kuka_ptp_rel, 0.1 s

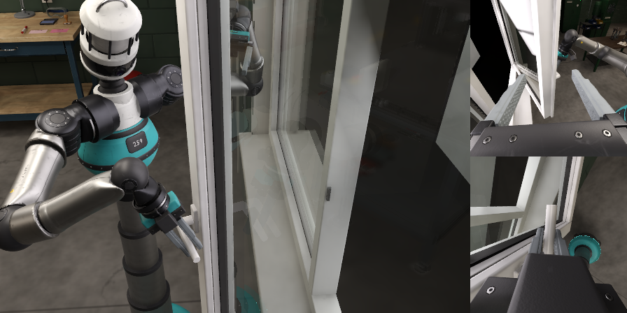R joints 71 53 -51 109 -95 90 -102, 448 -147 1306, 29 34 -89, -38 -82 -44, 17. L joints 42 66 28 131 -57 78 14, 268 167 1567, 52 -81 -25, -83 -56 9, 80. Torso joints 497. Camera 968 -585 2002, -55 61 -56, 75 66 -1

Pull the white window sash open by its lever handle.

R: PTP_REL {A1 -1.10, A2 2.94, A3 1.13, A4 0.32, A5 1.93, A6 -0.34, A7 -3.15}
R: GRIP(0.0)
L: PTP_REL {A1 -0.04, A2 -0.05, A3 0.04, A4 -0.05, A5 -0.01, A6 0.06, A7 -0.05}
